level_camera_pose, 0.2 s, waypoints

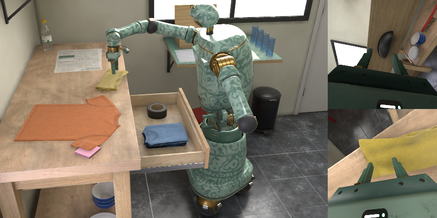R -281 815 1912, 1 100 -1, -15 -1 -99, 54. L 229 965 1574, -99 0 -16, 0 100 -1, 55. Base. Camera 1737, 1 49 87, 100 -1 0
R430704728501600499485499401054 L557741643401500484500600499055 B500500500

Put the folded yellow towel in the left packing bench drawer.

R430706728501600499485499401054
